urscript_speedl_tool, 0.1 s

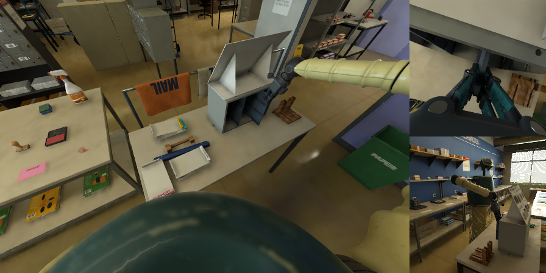R 384 528 720, -16 95 27, 88 1 48, 8. Base. Head 8 51. Camera 766, 0 78 62, 100 0 0

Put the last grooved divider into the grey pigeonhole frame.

speedl(in_tool([0.031, 0.004, 0.016, 0.00, 0.00, 0.00]), a=5)
rq_move(255)
set_base([0.000, 0.000, 0.00])
set_head([0.00, 0.00])
